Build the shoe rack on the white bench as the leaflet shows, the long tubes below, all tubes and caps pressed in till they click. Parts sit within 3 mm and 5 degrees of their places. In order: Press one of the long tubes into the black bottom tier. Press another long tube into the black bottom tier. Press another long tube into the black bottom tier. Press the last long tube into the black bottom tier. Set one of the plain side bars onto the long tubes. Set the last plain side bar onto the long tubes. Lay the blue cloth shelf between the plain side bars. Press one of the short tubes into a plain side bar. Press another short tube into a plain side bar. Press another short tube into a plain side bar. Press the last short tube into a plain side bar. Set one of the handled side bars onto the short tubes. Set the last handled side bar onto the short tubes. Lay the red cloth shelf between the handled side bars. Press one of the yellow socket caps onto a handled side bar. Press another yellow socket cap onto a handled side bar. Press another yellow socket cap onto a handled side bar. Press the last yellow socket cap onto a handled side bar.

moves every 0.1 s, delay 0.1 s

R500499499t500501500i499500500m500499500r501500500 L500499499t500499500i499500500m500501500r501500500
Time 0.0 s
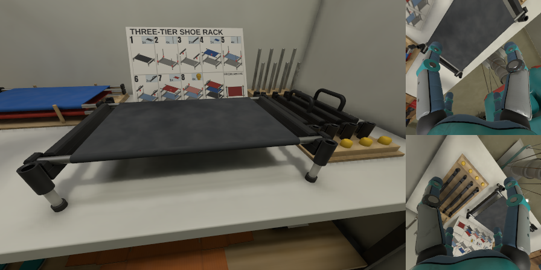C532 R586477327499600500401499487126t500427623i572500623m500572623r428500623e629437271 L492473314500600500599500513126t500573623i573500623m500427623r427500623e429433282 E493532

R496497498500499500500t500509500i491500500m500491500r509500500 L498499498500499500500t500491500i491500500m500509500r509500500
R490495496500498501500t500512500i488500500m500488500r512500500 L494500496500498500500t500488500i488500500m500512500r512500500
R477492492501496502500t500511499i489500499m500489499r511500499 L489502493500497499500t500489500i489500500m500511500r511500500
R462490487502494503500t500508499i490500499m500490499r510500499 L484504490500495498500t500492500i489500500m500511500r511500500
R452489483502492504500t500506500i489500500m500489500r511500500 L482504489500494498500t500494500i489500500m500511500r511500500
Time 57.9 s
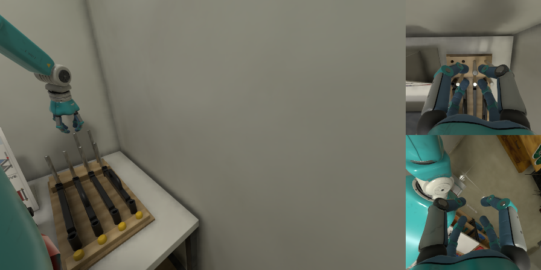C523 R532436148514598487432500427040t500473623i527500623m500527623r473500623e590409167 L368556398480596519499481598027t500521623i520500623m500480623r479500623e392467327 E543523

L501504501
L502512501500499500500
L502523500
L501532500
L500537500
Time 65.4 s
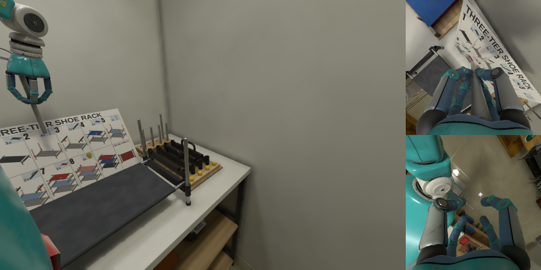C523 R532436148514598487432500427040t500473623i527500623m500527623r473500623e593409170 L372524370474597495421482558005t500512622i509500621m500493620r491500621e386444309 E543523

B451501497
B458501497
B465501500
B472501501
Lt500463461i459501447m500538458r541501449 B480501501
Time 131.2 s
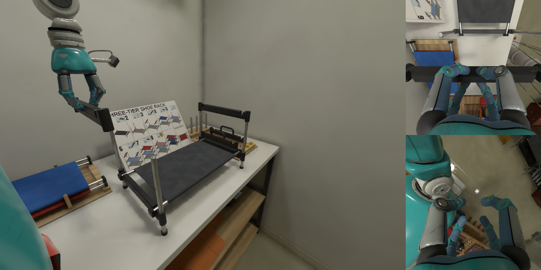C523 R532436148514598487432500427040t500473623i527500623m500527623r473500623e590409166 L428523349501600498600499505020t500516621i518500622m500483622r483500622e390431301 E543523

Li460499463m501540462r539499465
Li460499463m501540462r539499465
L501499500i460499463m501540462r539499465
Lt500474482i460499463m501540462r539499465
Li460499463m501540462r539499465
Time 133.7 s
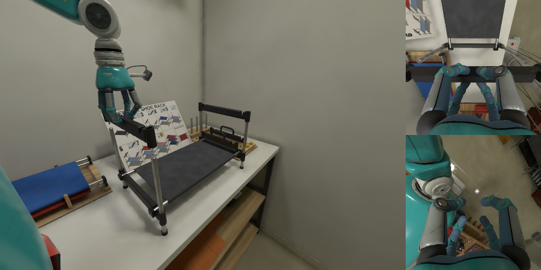C523 R532436148514598487432500427040t500473623i527500623m500527623r473500623e590409166 L449532350499600500600501505020t500516621i518500622m500483622r483500622e391448319 E543523

Li460498463m501540462r539498466
Li460498463m501540462r539498466
L500498500i460498463m501540462r539498466
Li460498463m501540462r539498466
Li460498463m501540462r539498466
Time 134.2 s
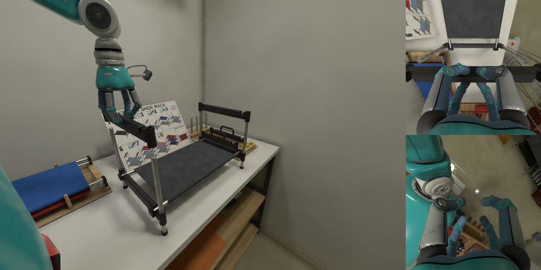C523 R532436148514598487432500427040t500473623i527500623m500527623r473500623e590409166 L449532350499600500600501505020t500516621i518500622m500483622r483500622e391448319 E543523

Li460498463m502540462r539498466
Li460498463m502540462r539498466
L500500500i460498463m502540462r539498466
L500506501499501502500i460498463m502540462r539498466
L500510501498501503500t500474483i460498463m502540462r539498466
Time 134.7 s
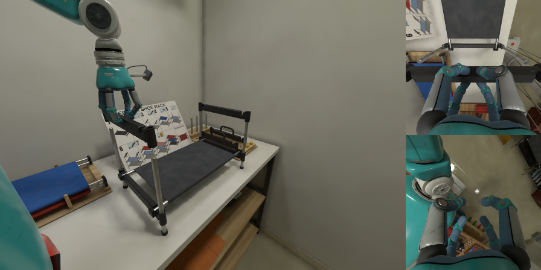C523 R532436148514598487432500427040t500473623i527500623m500527623r473500623e590409167 L449532350499600500600501504020t500516621i518500622m500483622r483500622e391448319 E543523

L500511501i460498463m502540462r539498466
L499510500i460498463m502540462r539498466
L499509499i460498463m502540462r538498466
L500508499i461498464m502539463r538498467
L500507500t501475483i461498464m502539463r538498467
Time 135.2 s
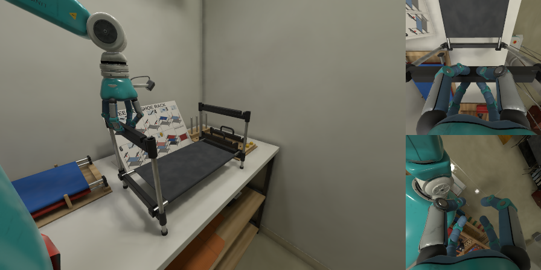C523 R532436148514598487432500427040t500473623i527500623m500527623r473500623e590409167 L449539350497600498600503504020t500517622i518500622m500483622r483500621e391455323 E543523

L500504500i461498465m502539464r538498468
Li461498465m502539464r538498468
Li461498464m502539463r538498467
Li461498464m502539463r538498467
Li461498464m502539463r538498467
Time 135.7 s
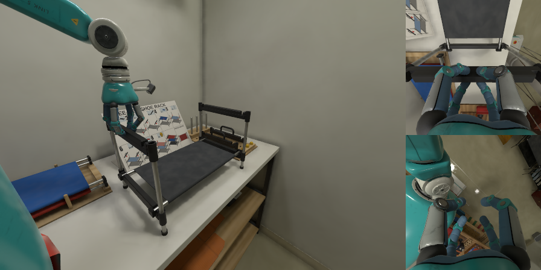C523 R532436148514598487432500427040t500473623i527500623m500527623r473500623e590409166 L449540350497600499600503504020t500517622i518500622m500483622r483500622e392455323 E543523

L500500500i461498464m502539463r538498467
L500503500i461498464m502539463r538498467
L499505499i461498464m502539463r538498467
L499505499i461498464m502539463r538498467
L500505499i461498464m502539463r538498467
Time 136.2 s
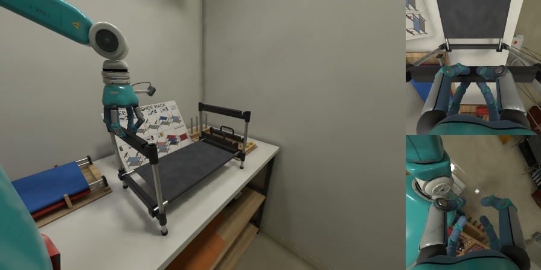C523 R532436148514598487432500427040t500473623i527500623m500527623r473500623e590409166 L449542350497600499600503504020t500517622i518500622m500483622r483500622e392456324 E543523

L500505500i461498464m502539463r538498467
L499504500i461498464m502539463r538498467
Li461498464m502539463r538498467
Li461498464m502539463r538498467
Li461498464m502540463r538498467
Li461498464m502539463r538498467
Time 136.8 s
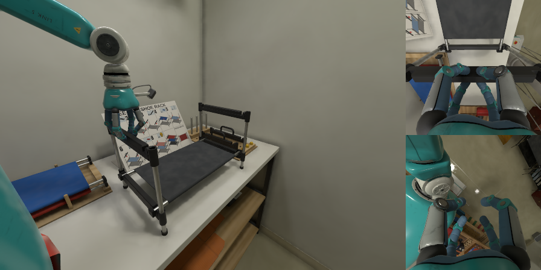C523 R532436148514598487432500427040t500473623i527500623m500527623r473500623e590409167 L449544350497600499600503503020t500517622i518500622m500483622r483500621e391458324 E543523

Lt500484491i472499481m502528481r526499483
L500500499t500497499i494500498m500506498r505500498
L500499500t500501500i501500500m500499500r499500500
L499498500t500502500i503500500m500497500r498500500
L499497499t500503500i504500500m500497500r497500500
Lt500506500i506500500m500494500r494500500
Lt500507500i507500500m500492500r492500500
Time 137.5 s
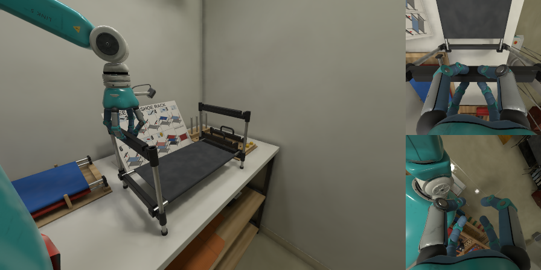C523 R532436148514598487432500427040t500473623i527500623m500527623r473500623e590409166 L449543350497600498600503504027t500520622i521500622m500480622r480500622e391457324 E543523

L500498500t500507501i505500501m500494501r494500501
Lt500503501
L500496500t500505501i506500501m500495501r495500501
L500491500t500504500
L499484500500501500500i504500500m500496500r496500500
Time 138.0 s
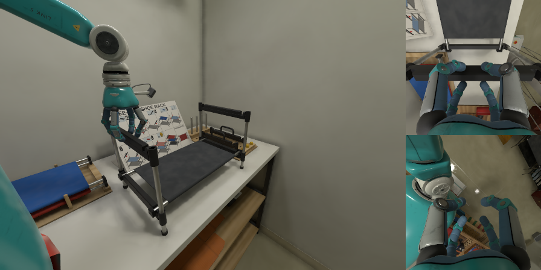C523 R532436148514598487432500427040t500473623i527500623m500527623r473500623e590409166 L449542350497600498600503504043t500528623i528500623m500472623r472500623e392457324 E543523

L498478500500503501500
L492477500499506501500
L479481500499511502500
L468487500500515504500
L462494500500517505500
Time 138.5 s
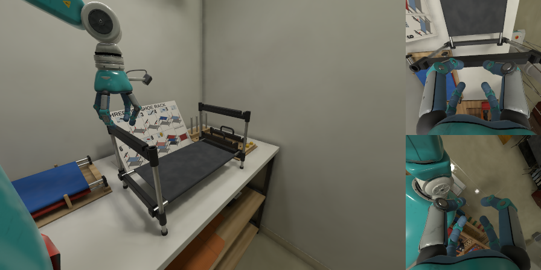C523 R532436148514598487432500427040t500473623i527500623m500527623r473500623e590409166 L442532350494600499599506491050t500532623i532500623m500468623r468500623e391443316 E543523

L460499501499518504500
L459503502499518504500
L460505502499517504500
L460507502499518505500
L461509503499518504500
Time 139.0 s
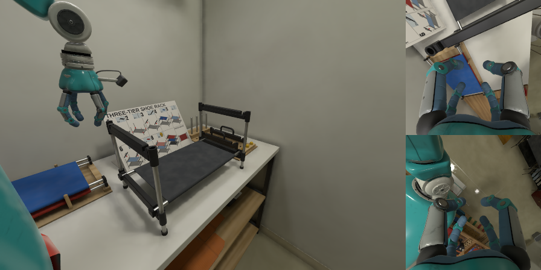C523 R532436148514598487432500427040t500473623i527500623m500527623r473500623e590409166 L421533351486599501590513459050t500532623i532500623m500468623r468500623e392434308 E543523

L461511504499518504500
L462514504499518504500
L463516504499518503500
L464517505499518502500
L466520506500517502500
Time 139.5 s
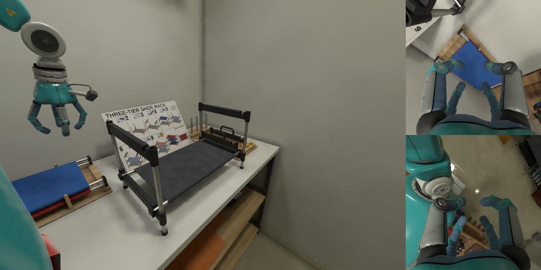C523 R532436148514598487432500427040t500473623i527500623m500527623r473500623e590409166 L399541354481598505571517431050t500532623i532500623m500468623r468500623e392435307 E543523

L469523507500517502500
L477526509500517501500
L488529511500517499500
L502532513501517498500
L512533513501517497500
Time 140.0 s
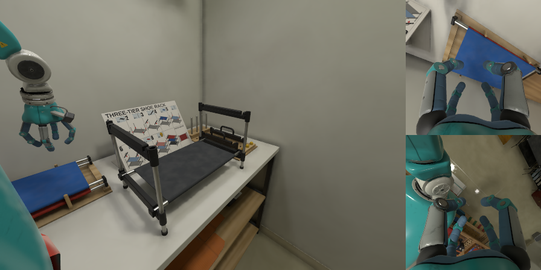C523 R532436148514598487432500427040t500473623i527500623m500527623r473500623e591409167 L388556359482598511545518412050t500532623i532500623m500468623r468500623e389445314 E543523

L519532513502517497500
L522530512502517496500
L523530511502517496500
L521529510502517497500
L517526507502515498500
